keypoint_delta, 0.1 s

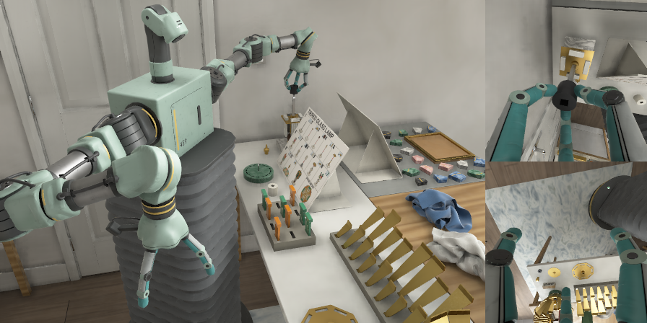R -163 597 626, 0 100 0, 45 0 89, 142, tips 0 -82 147, 71 41 147, -71 41 147. L 225 648 1862, -17 98 14, 71 22 -67, 32, tips 0 23 146, 21 -13 146, -22 -13 146. Base. Camera 969, -1 49 87, 100 3 0

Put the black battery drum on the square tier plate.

R500500500500500500500500500i500500500 L500506500490497509511504489t500486494i482509492m519511491 B500500500
